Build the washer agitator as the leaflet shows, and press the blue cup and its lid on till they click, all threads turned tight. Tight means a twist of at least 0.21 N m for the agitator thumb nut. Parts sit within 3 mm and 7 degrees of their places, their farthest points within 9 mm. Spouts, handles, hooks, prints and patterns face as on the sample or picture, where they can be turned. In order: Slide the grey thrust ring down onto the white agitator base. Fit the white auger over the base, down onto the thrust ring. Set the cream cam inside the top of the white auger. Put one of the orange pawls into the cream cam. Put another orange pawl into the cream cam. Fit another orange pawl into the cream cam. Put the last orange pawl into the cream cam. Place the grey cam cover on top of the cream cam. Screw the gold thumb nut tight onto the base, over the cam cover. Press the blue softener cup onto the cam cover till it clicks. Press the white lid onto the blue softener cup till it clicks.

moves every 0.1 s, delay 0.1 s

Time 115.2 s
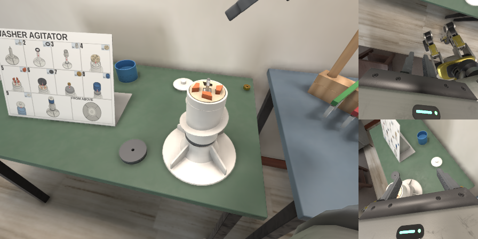C546 R529529367439570538553500585083e595544310 L429534267500600500597500476024e376497221 E478546

R507545540498504496492
R508546538497505496500
R509547537497505496492
R510548536498504496500
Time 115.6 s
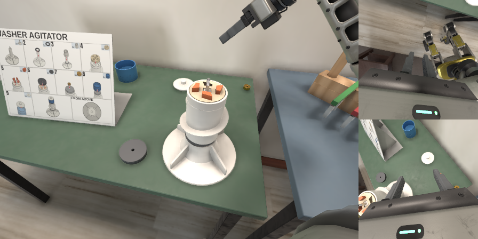C546 R532550384446575538559501581067e592549311 L429534267500600500597500476024e376497221 E478546

R510548535498504496491
R511548534497505496500
R511549532497505496491
R511550530498504496500
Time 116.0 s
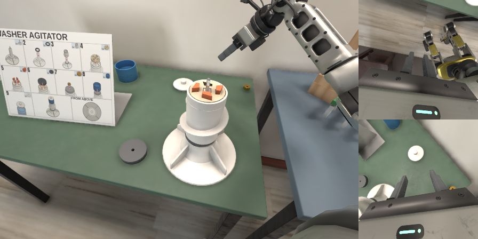C546 R537571399453580538564501577049e586553314 L429534267500600500597500476024e376497221 E478546

R510551527498504496492
R507547522498504497500
R504541517498504497496
R501532512498503498500
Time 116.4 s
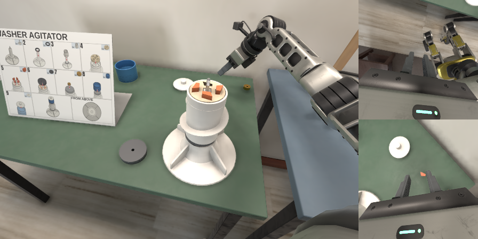C546 R541593410459584537568500574037e577556318 L429534267500600500597500476024e376497221 E478546

R499522507499502499500
R499511503500501499500
hold
hold
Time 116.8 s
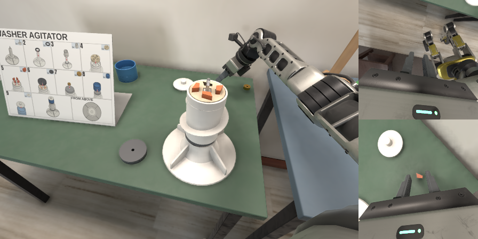C546 R541602413462585536569500572037e571557321 L429534267500600500597500476024e376497221 E478546

hold
R498506502500501500500
R497514503500502500500
R496517504500502500500
R497517503500502500500
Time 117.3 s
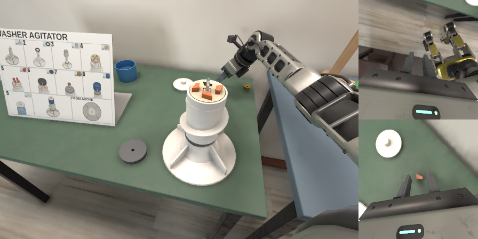C546 R540604413462585537570500571037e569557321 L429535267500600500597500476024e376497221 E478546

R498515502
R499513501
R500507501
hold
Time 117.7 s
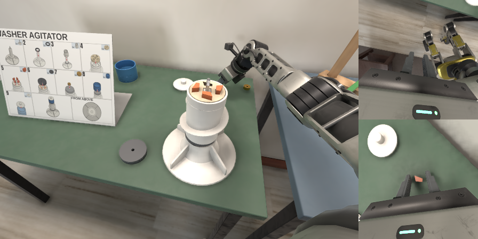C546 R539611414463585538572500570037e565558322 L429534267500600500597500476024e376497221 E478546

hold
R500500500500500500477
hold
hold
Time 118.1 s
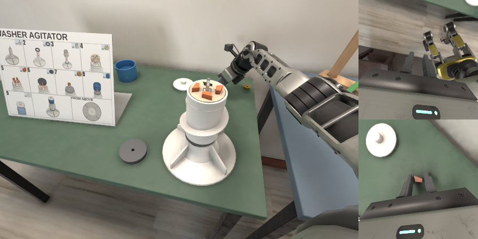C546 R539612414463585538572500570018e565558322 L429534267500600500597500476024e376497221 E478546

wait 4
R499499500
Re506494501
R500500500e508490502
Re506491501
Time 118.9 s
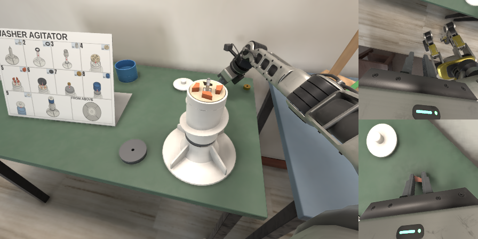C546 R539612414463585538571500570018e566557322 L429534267500600500597500476024e376496221 E478546

Re505492501
Re505491502
Re503491502
Re502491502
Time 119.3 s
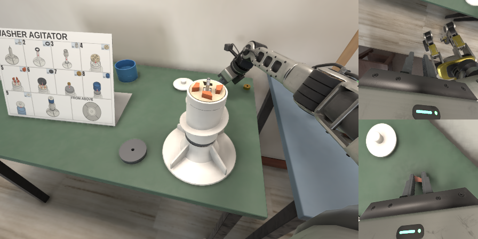C546 R539612414463585538572500570018e568553323 L429534267500600500597500476024e376497221 E478546

Re502491502
Re502491502
Re502490501
hold
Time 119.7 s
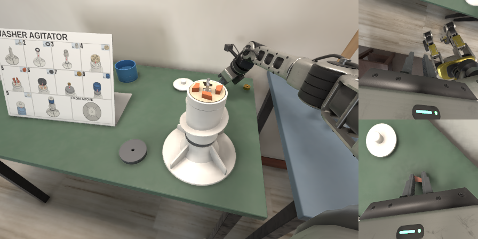C546 R539612414463585538572500570018e569549324 L429535267500600500597500476024e376497221 E478546

Re500492502
hold
hold
hold
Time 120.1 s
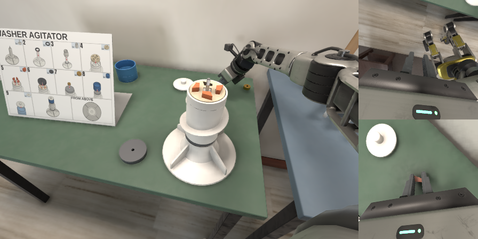C546 R539612414463585538572500570018e570546325 L429534267500600500597500476024e376497221 E478546

R500490499500501500500
R499480496500502500500
R496471489500504500500
R493466480500507500500
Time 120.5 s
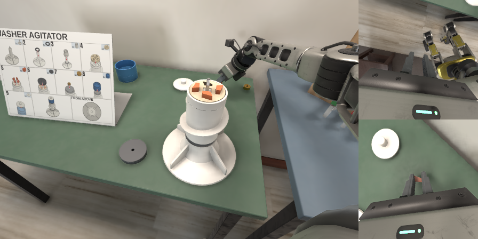C546 R539606413464585539573500568018e573543324 L429534267500600500597500476024e376497221 E478546

R491460471500509500500
R489458466500510500500
R488458463499511500500
R488458462499511501500
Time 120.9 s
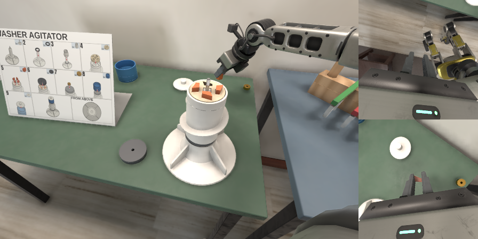C546 R535588400470585544582499557018e589532317 L429534267500600500597500476024e376497222 E478546

R488458461499511501500
R487460460499511500500
R486461459499511500500
R486462458499510500500
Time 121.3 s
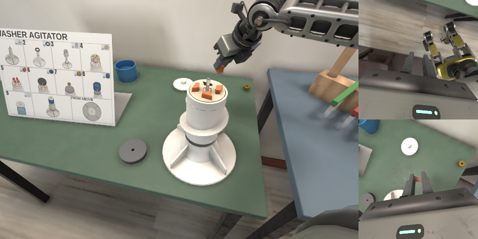C546 R529570383477584548591500542018e597525311 L429534267500600500597500476024e376497222 E478546

R485465457499510500500
R484468455499511499500e496485502
R482472453499511499500e492482505
R481477452499511500500
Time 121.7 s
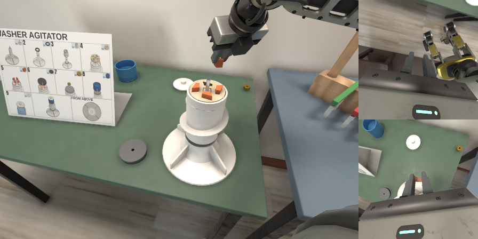C546 R522555363486584552596500527018e597520309 L429534267500600500597500476024e376497221 E478546

R482485455499510500500
R484493460499508499500
R487499469499506499500
R490501479500504500500
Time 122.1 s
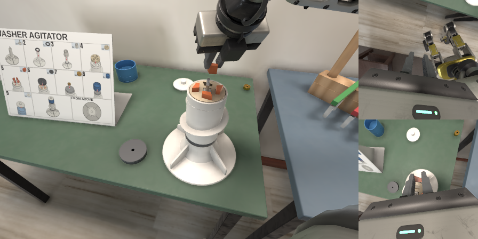C546 R515550345493585553599500513018e591514313 L429534267500600500597500476024e376497222 E478546

R495501489
R498500497499501500500
hold
hold
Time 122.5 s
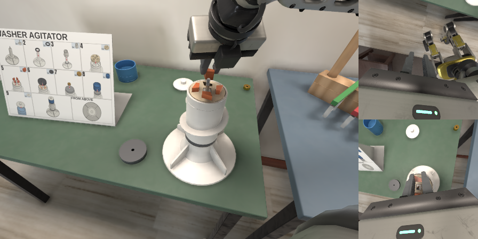C546 R513550341495585553600500510018e588512315 L429534267500600500597500476024e376497221 E478546

R500505500
R500509500
R500510500
R500508500
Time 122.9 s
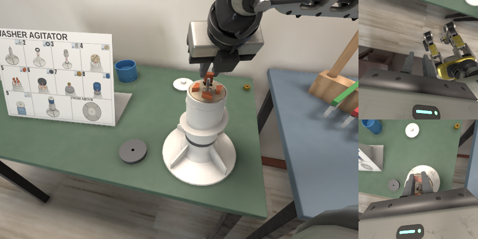C546 R513553341495585553600500510018e588513315 L429534267500600500597500476024e376497221 E478546

R500507500
R500506500
R500506500
R500506500
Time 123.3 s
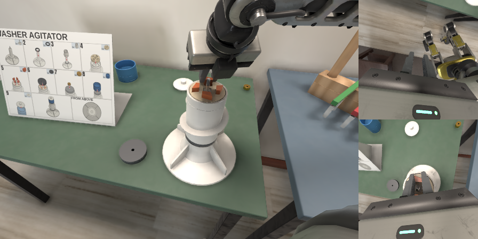C546 R513556341495585553600500510018e588514316 L429534267500600500597500476024e376497221 E478546

R500504500
hold
hold
R500500500500500500500
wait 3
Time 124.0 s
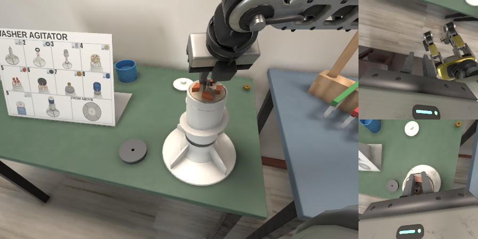C546 R513556341495585553600500510018e588515316 L429534267500600500597500476024e376497221 E478546

R500500500500500500510
R500500500500500500507
hold
hold
R500498498 L501503503501501500504
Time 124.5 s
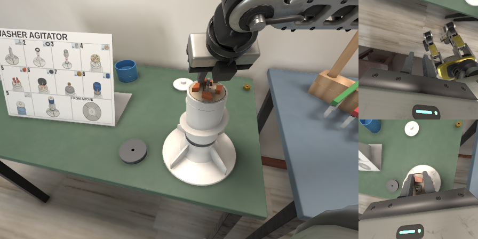C546 R513556341495585553600500510025e588515316 L429534267500600500597500476024e376497221 E478546

R501493492 L504509511503503499500
R502488487 L508517520506506498506
R502484487500499500500 L512525530510509497500
R504482493502497500500 L515531538512511496509
